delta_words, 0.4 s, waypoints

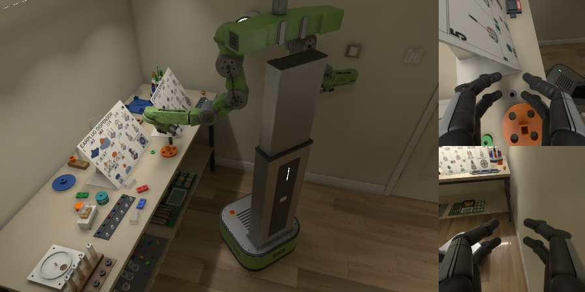R 588 991 1747, -78 54 32, 38 0 92, 40, tips 18 -28 147, 18 28 146, -18 28 146, -18 -28 147. L -302 1061 1409, 22 81 54, 92 0 -38, 34, tips 18 25 147, 18 -25 147, -18 -25 147, -18 25 147. Base. Camera 1150, -1 64 77, 100 1 0

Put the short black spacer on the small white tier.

R right 0 tipaway 0 open 1t500501500i500500500m500500500r500500499 L down 38 near 1 tipaway 0 open 1t500500500i500500500m500500500r500500500 B500500500
